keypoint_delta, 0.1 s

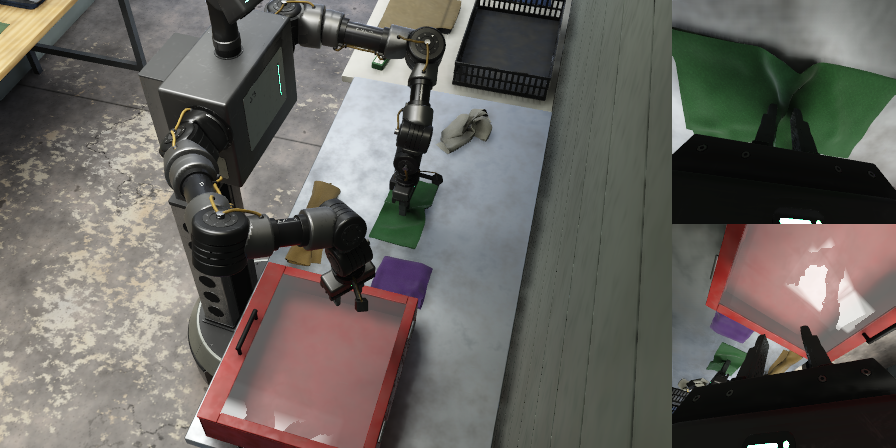R -7 1305 878, -3 98 20, -86 8 -51, 46. L 160 1531 1326, 0 100 0, -37 0 -93, 20. Base. Camera 1545, -2 77 64, 100 3 0

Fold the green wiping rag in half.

R500500498 L499502501502500503499500495 B500500500
